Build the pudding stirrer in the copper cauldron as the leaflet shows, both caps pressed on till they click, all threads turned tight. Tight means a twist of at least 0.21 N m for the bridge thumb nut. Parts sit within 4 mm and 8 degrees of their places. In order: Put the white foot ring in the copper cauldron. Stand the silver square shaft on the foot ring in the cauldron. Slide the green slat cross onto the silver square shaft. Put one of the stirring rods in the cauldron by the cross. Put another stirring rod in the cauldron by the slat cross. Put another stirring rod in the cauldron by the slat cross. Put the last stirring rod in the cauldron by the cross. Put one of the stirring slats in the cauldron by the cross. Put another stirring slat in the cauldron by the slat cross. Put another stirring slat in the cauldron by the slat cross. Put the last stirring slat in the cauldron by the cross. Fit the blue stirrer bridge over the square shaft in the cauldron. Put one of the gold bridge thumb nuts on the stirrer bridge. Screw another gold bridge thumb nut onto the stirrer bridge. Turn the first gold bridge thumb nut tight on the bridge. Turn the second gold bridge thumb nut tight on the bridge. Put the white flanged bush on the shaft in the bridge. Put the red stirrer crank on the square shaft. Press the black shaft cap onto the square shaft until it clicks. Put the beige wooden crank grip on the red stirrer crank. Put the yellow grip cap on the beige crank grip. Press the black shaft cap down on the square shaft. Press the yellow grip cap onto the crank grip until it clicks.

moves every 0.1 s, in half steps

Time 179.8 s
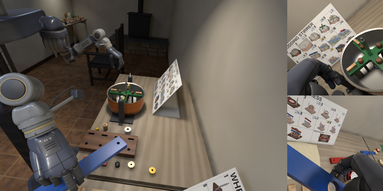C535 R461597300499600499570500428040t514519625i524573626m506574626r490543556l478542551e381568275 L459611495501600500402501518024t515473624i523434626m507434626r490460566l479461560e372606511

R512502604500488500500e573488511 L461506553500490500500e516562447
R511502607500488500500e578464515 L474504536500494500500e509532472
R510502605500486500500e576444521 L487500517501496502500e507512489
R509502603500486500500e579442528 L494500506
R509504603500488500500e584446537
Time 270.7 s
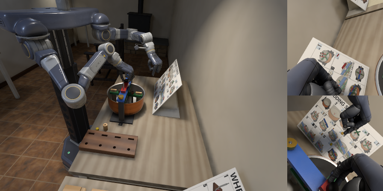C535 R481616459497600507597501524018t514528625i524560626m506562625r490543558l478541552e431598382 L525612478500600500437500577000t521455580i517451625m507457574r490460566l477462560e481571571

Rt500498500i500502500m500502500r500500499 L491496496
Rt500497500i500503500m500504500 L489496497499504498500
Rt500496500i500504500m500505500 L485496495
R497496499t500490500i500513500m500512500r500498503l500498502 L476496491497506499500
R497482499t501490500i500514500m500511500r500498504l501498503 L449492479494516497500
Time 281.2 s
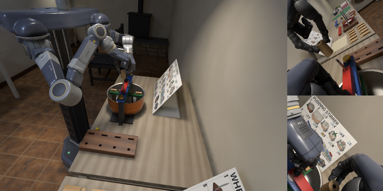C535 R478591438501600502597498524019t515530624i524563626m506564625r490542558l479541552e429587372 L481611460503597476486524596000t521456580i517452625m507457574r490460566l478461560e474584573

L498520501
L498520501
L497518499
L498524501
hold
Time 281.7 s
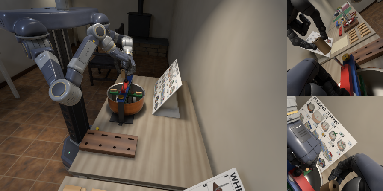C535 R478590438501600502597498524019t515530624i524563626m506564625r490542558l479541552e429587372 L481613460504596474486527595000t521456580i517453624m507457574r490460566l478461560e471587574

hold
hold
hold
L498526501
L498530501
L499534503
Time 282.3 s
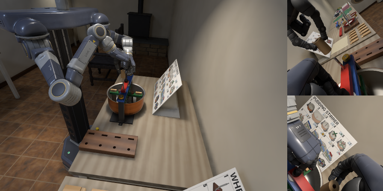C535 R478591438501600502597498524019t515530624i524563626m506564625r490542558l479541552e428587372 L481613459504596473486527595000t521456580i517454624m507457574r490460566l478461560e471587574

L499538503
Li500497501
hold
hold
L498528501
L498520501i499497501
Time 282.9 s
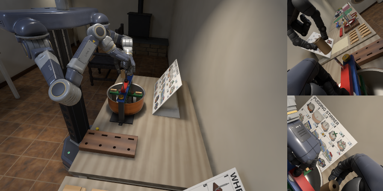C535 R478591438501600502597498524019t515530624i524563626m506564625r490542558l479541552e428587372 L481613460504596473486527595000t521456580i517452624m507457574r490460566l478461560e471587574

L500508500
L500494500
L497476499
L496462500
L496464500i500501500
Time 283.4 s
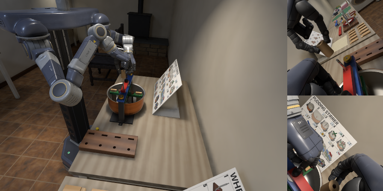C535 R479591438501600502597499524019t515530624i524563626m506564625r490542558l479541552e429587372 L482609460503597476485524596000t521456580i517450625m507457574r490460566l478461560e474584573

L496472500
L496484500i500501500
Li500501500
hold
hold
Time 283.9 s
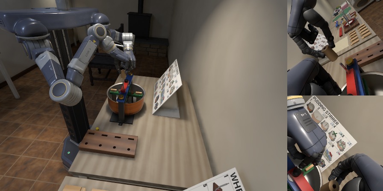C535 R478591438501600502597499524019t515530624i524563626m506564625r490542558l479541552e429587372 L481605460504597476486524596000t521456580i517452624m507457574r490460566l478461560e476582572

R496510498502500499500
R498518497503500498500e481516490
R499524494504500500500
R496526493504500500500
R496524498
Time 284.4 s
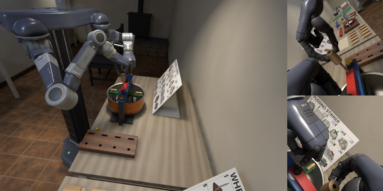C535 R478596437501600506597497524019t515530624i524563626m506564625r490542558l479541552e424591371 L481605460504597476486524596000t521456580i517452624m507457574r490460566l478461560e476582572

R497522499
R498524501
R498528501
R498542501
R496552500
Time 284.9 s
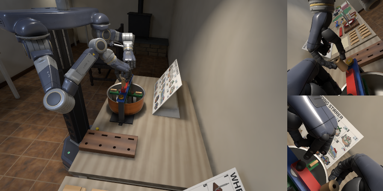C535 R479606437501600506597497524019t515530624i524563626m506564625r490542558l479541552e420597372 L481605460504597476486524596000t521456580i517452624m507457574r490460566l478461560e476582572

R496542500
R497526499
R498512501
hold
Rt502507499i499494498r499501499
hold
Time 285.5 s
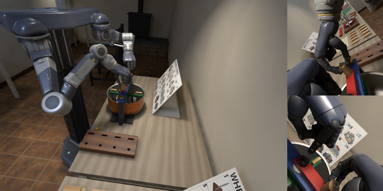C535 R479611438502600506597497524019t515529624i524563626m506564625r490542558l479541552e416602373 L481605460504597476486524596000t521456580i517452624m507457574r490460566l478461560e476582572

Rt501505499i499496499
Rt500502499i500499500m500499500r501500500
R497498499t500500499i500501500m500501500
Rt500498500i500503500m500503500
Rt500497500i500504500m500504500
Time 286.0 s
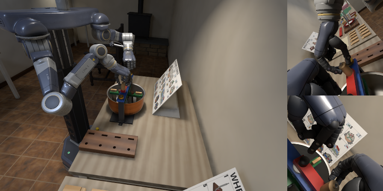C535 R479611437502600506597497524022t515528624i524564626m506565625r491542557l479541552e416602373 L481605460504597476486524596000t521456580i517452624m507457574r490460566l478461560e476582572

Rt500496500i500505500m500505500
R497496499t500494500i500508500m500507500r499500503l500498502
R496482500t500495500m500506500r499499504l501498503
R494466497l500499506
R479454480500502500500l500500504e506472483
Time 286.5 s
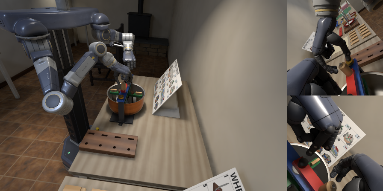C535 R478608437502600506597497524036t515522624i524573626m506573625r490541561l479539555e418600372 L481605460504597476486524596000t521456580i517452624m507457574r490460566l478461560e476582572

R459454461498506501500r500500502l500500503e486478471
R445490444498508501500r500500502l500500502e447508473
R437532435498506501500r500500502e406544481
R439562438498506501500r500500502e381564495
R446576446497506502500r500500502 L497498499
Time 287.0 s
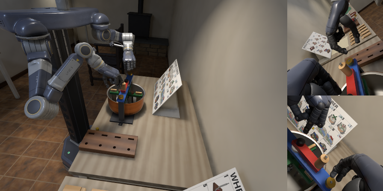C535 R466607424502600504598498519038t515521624i524574626m506573625r490541564l478539559e399606367 L481605460503597476486524596000t521456580i517452624m507457574r490460566l478461560e475582572

R450582450497506502500
R452584454498506501500r500499501e363560554
R457586458497506499500r500499501e367540558
R461584460496506500500e375504535 Le503492501
R461588460497508502500e385478520
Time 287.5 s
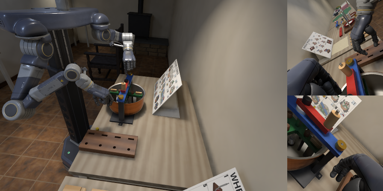C535 R452632410501600502599499513038t515521624i524574626m506573625r490540566l478539559e363618379 L481605460504597476486524596000t521456580i517452624m507457574r490460566l478461560e476581573

R461594460498508501500e395468519
R463594464498506501500e413452497
R465588467498506501500e439434470
R474570478e468442465
R488546491500502500500e494466473
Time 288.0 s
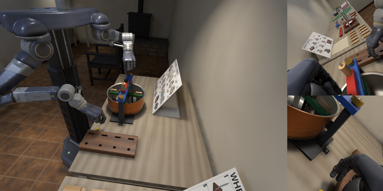C535 R443656401500600500600500507038t515521624i524574626m506573625r490540566l478539559e342605377 L481605460504597476486524596000t521456580i517452624m507457574r490460566l478461560e476581573

R497522499e503486485
R498506501
hold
hold
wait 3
R500498500
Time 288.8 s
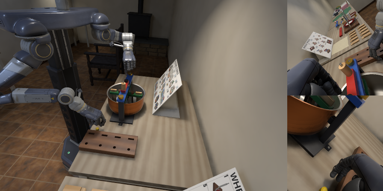C535 R443659401500600500600500507038t515521624i524574626m506573625r490540566l478539559e342603375 L481605460504597476486524596000t521456580i517452624m507457574r490460566l478461560e476581573

hold
hold
R498518501t500503500i500496500m500497500
R498536501t500504500i500494500m500495500
R498540501t500504500i500494500m500495500e507502496
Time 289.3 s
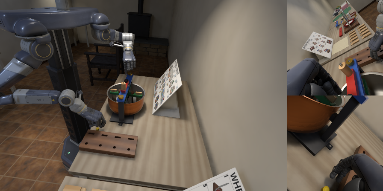C535 R443663401500600500600500507033t515523624i524570626m506571625r490540566l478539559e343604376 L481605460504597476486524596000t521456580i517452624m507457574r490460566l478461560e476581573

R498536501t500504500i500494500m500495500e510494485
R497524499t500503500i500494500m500495500e508494491
R499512498t500503500i500494500m500495500
Rt500504500i500494500m500495500
Ri500494500m500495500
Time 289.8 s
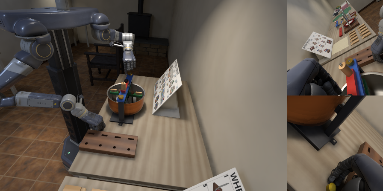C535 R443669401500600500600500507020t515528624i524561626m506563625r490540566l478539559e344603374 L481605460504597476486524596000t521456580i517452624m507457574r490460566l478461560e476581573

Rt500504500i500494500m500495500
Rt500504500i500493500m500495500
Rt500499500i499498499m500495500
R498498501t500499500m500495500
R498492501t500502500i499498499m500499500
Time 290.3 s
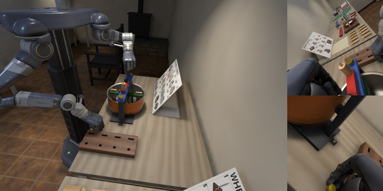C535 R443669401500600500600500507013t515528625i524556626m506556626r490540566l478539559e344603374 L481605460504597476486524596000t521456580i517452624m507457574r490460566l478461560e476581573

R498482501t500508498i500495499m500500499r500500499l501500499
R498466501r500500497l501500498
R498456501m500499499l500500497
R498462501t501505499m500497499r500500497
R498474501t502505499r500501498l500500498
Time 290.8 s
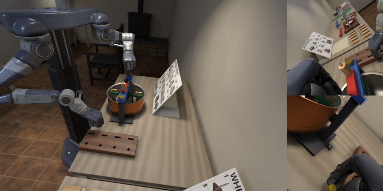C535 R443660401500600500600500507011t514530624i525555626m506557626r490540563l478540557e344600372 L481605460504597476486524596000t521456580i517452624m507457574r490460566l478461560e476581573

R498488501r500501498
hold
hold
R504488507
R511472515
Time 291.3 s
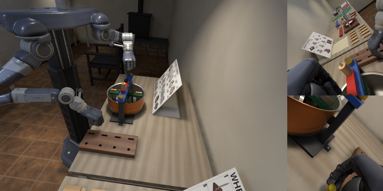C535 R444658401500600500600500507011t515530624i525555626m506557625r490541561l479540556e345600371 L481605460504597476486524596000t521456580i517452624m507457574r490460566l478461560e476581573

R521450525
R531430533
R535420540
R536418542497500499500
R536418542
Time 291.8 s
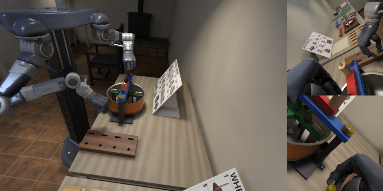C535 R452639410500600499600500507011t515530624i525555626m506557625r490541561l479540556e361607368 L481605460504597476486524596000t521456580i517452624m507457574r490460566l478461560e476581573

R536418542
R538418543t502507499r500501499l500501499
R538418543497500499500e639472485
R539418544i498495499e639454489
R540420546m500497498r500500499l500500499e632446500
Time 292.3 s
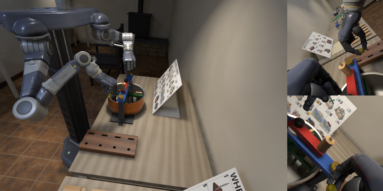C535 R463617421501600498600500507011t515530625i525555626m506557626r490542560l478540555e397603364 L481605460504597476486524596000t521456580i517452624m507457574r490460566l478461560e476581573

R542422549499500498500e624440511
R543424551e615436524
R545434555e602440533
R547450554
R535476540
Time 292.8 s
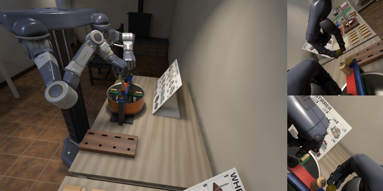C535 R477598435501600497600499507011t515530625i524555626m506556625r490541560l478540554e427587371 L482605460504597476486524596000t521456580i517452624m507457574r490460566l478461560e476581573

R517498522499500498500
R504506507
hold
hold
hold
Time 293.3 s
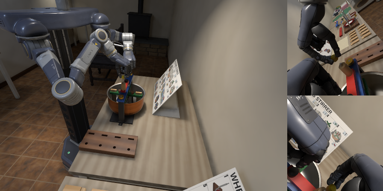C535 R479598438501600497600499506011t515530625i524555626m506556625r490541560l478540554e430586374 L481605460504597476486524596000t521456580i517452624m507457574r490460566l478461560e476581573

hold
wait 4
R496498498503500501500
R497500495507498500500t501508498m500498500
R498500492513498502500
R498500492516500504500
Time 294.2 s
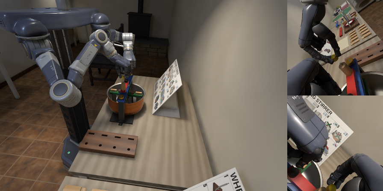C535 R479598438500600502600499507011t515530625i524555626m506557626r490541560l478540554e428588372 L482605460503597476486524596000t521456580i517452624m507457574r490460566l478461560e476581573

R498500492514500504500
R497502495508500502500
hold
hold
hold
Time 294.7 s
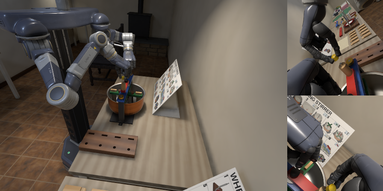C535 R479599437498600509600501507011t515530625i524555626m506557626r490541560l478540554e425591372 L481605460504597476486524596000t521456580i517452624m507457574r490460566l478461560e476581573

R498508501496500498500
R498518504493500495500
R496522505
R497522502498500497500
R497520499
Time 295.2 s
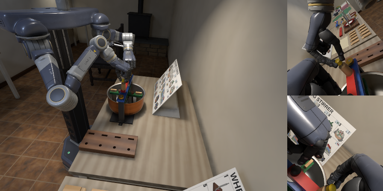C535 R479603438501600505600499507011t515530625i524555626m506557626r490541560l478540554e424593372 L481605460504597476486524596000t521456580i517452624m507457574r490460566l478461560e476581573

R497516499
R497510499
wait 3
Rt501505499i499496499
R497498499t500502500i500499500m500499500
Rt500499500i500501500m500501500
Rt500498500i500502500m500502500
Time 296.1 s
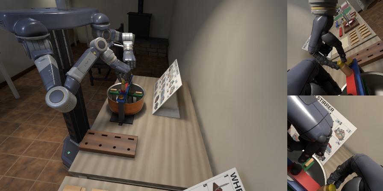C535 R479606437501600505600498507012t515529625i524556627m506557626r490541560l478540554e422595372 L481605460504597476486524596000t521456580i517452624m507457574r490460566l478461560e476581573

Rt500497500i500503500m500504500
R497496502t500496500i500504500m500505500
R496488500t500492499i499515499m500511499r500500502l500500502e505486497
R497478499t500496500i499512499r500498503
R497462499t500499500i499508499m500506500r500498504
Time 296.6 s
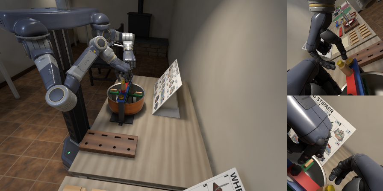C535 R479603437501600505600498507031t515522624i524568626m506568625r490541561l478540555e424593372 L481605460504597476486524596000t521456580i517452624m507457574r490460566l478461560e476581573

R498452501l500500502
R497458499t500502500i500499500r500500502
R497470499r500501503l501499503
R497484499
hold
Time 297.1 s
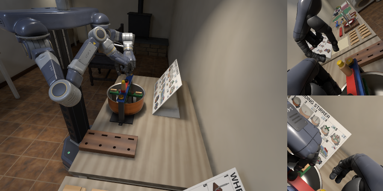C535 R479594438501600505600498507030t515524625i523569626m506570626r490540566l479539559e428587372 L482605460504597476486524596000t521456580i517452624m507457574r490460566l478461560e476581573

hold
Ri500501500
Rt515507500i501513501m500505501r500500501
Rt540525492i503538496m500526504r500498514l500498505
Rt550544477i503557484m499557496r496523546l497506529
Rt536558461i502554475m498570480r492574548l487541544
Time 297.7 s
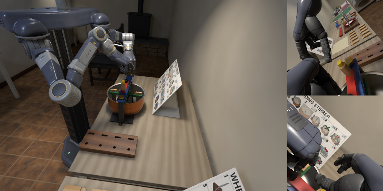C535 R479594438501600505600498507044t562555612i526616618m506611628r489547600l481541578e428587372 L481605460504597476486524596000t521456580i517452624m507457574r490460566l478461560e476581573

Rt502559455i500533479m498550479r491604513l477575525
Rt488540469i500514489r496581485l483575497
Rt491516486i500507494m499509491r501528486l494540487
Rt500499501i497494506m499498501r501503498l500512492
Rt499485510i491464523m499457518r501480513l501497503
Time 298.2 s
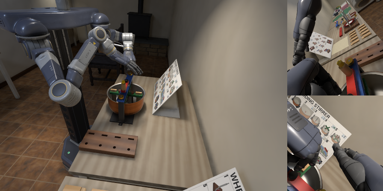C535 R479594438501600505600498507026t561600576i525636605m504646609r483637605l458617591e428587372 L481605460503597476486524596000t521456580i517452624m507457574r490460566l478461560e476581573

Rt489472514i491430527m500411504r504430511l507465514
Rt476461509i495421515m502406467r507406476l515429497
Rt467458496i499441500m503441453r506428451l517431469
Rt475471492i501472496m502481464r503472453l507459456
Rt484482494i500492498l505490471
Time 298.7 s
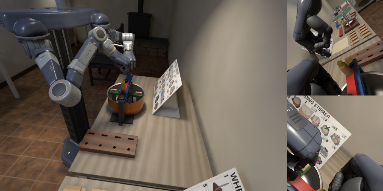C535 R479594438501600505600498507000t526549582i517551626m506543578r490540570l476539565e428587372 L481605460504597476486524596000t521456580i517452624m507457574r490460566l478461560e476581573

Rt494494498i501495499m500500494r500500493l503499493
Rt498498499i500498499l501500497 L497500499
R497500499499496498500t498498499i500499500 L497508499500504500500
R497500499501490497500 L497514499500508500500
R497500499501482495500t499499500i500499500 L497518499500510500500
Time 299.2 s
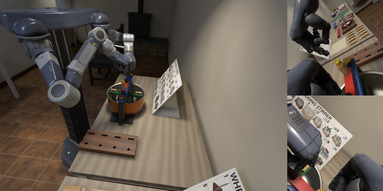C535 R479594438502600506599497513000t521544580i517549625m506544574r490540566l478539560e427588372 L481607460502597476489524596000t521456580i517452624m507457574r490460566l478461560e475582573

R496502498499474491500i500499500 L499516498500512500500
R495502499498470489500 L497510499
R495502499501468490500e468518484 L497502499
R496502498501468490500
R495504496501468490500
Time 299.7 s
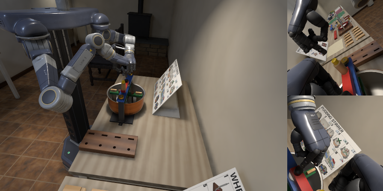C535 R479595437509599507592489538000t521544580i517547624m506544574r490540566l478539560e419593368 L482609460501597476494524597000t521456580i517452624m507457574r490460566l478461560e474584573

R496502498504468491500
R496502498504468491500
R498504497504468491500
R496504498504468491500
R496502498504468491500
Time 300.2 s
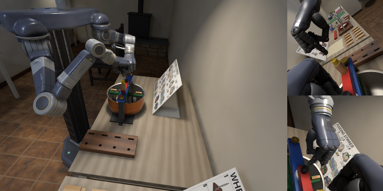C535 R479596437515598514572479566000t521544580i517547624m506544574r490540566l478539560e412599368 L482609460501597476493524597000t521456580i517452624m507457574r490460566l478461560e474584573

R496504498505472493500
R498512497504482495500
R497518499501492497500
R496512500
R497504499
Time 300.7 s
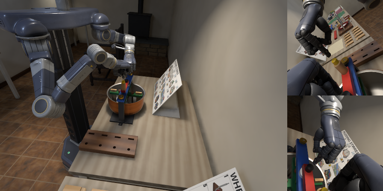C535 R479599436516597518564476573000t521544580i517547624m506544574r490540566l478539560e409604369 L482609460501597476493524597000t521456580i517452624m507457574r490460566l478461560e474584573

hold
hold
L497510499
L497520499
L498520501
R497500502 L498518501
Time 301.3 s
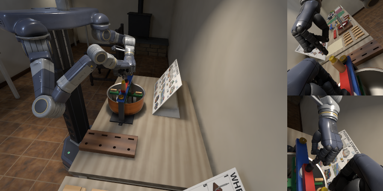C535 R479599436516597518564476573000t521544580i517547624m506544574r490540566l478539560e408604369 L482612460501597476493524597000t521456580i517452624m507457574r490460566l478461560e473586573

R498508501 L496520500
R498518501 L497524502
R499522498e488510503 L498532501
R501522497e487508501 L498538501
R501520497 Li500498501
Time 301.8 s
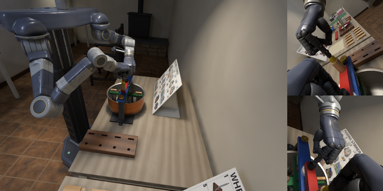C535 R479603437517597518564475573000t521544580i517547624m506544574r490540566l478539560e406606370 L481613459502596473493527596000t521456580i517454624m507457574r490460566l478461560e471587573

R501524497
R501530497 L498538501i500498501
R501534497i500501500 Li500497501
R503536498
R503534498i500502501 Li500498501
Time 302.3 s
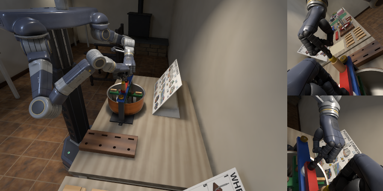C535 R479604437519596519563473572000t521544580i517546624m506544574r490540566l478539560e404608371 L481613460503596472493528596000t521456580i517452625m507457574r490460566l478461560e471587573

hold
hold
hold
hold
hold
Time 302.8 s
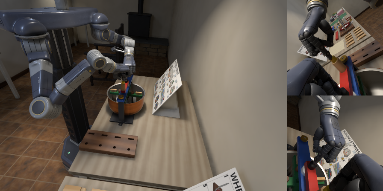C535 R479604437519596519564473572000t521544580i517549625m506544574r490540566l478539560e404608371 L481613460502596472493528596000t521456580i517452624m507457574r490460566l478461560e471588573

Ri500499500
hold
hold
hold
Li500497501
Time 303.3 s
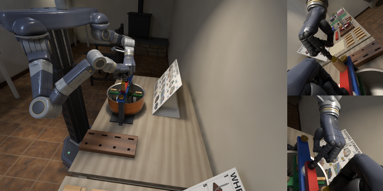C535 R479604437519596519563473572000t521544580i517549625m506544574r490540566l478539560e404608371 L481613460502596472493528596000t521456580i517452624m507457574r490460566l478461560e471587573

Ri500499499
Ri500498499
hold
hold
Ri500497499
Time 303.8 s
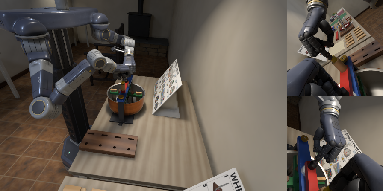C535 R479604437519596519563473573000t521544580i517549625m506544574r490540566l478539560e404608371 L481613460502596472493528596000t521456580i517452624m507457574r490460566l478461560e471587573

Li499496501
Ri501496499
hold
R502522496
R504514495i500498499
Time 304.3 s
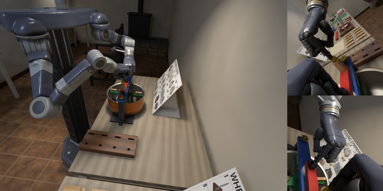C535 R479604437518596519563474573000t521544580i518547624m506544574r490540566l478539560e405608371 L481613460502596472493528596000t521456580i517453624m507457574r490460566l478461560e471587573

R506508494
R506502494
R505502493
R503504494
R503502494
